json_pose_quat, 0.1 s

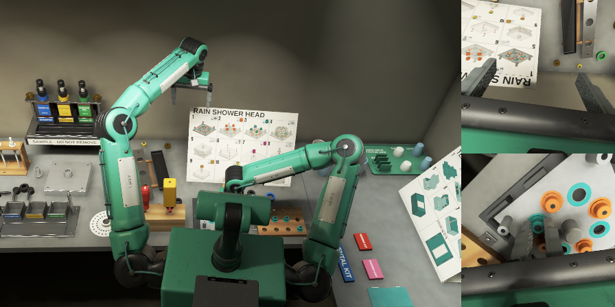R 395 -16 36, 1 0 -100, 34 94 0, 16. L 641 163 351, 0 0 -100, 0 100 0, 110. Base. Camera -611 52 1306, 73 -3 -69, 5 -99 9
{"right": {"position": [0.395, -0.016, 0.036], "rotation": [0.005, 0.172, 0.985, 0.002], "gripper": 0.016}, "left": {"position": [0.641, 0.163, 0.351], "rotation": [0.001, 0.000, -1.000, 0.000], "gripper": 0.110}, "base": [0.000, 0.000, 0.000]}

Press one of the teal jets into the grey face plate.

{"right": {"position": [0.394, -0.016, 0.022], "rotation": [0.002, 0.170, 0.985, 0.000], "gripper": 0.000}, "left": {"position": [0.643, 0.163, 0.351]}}
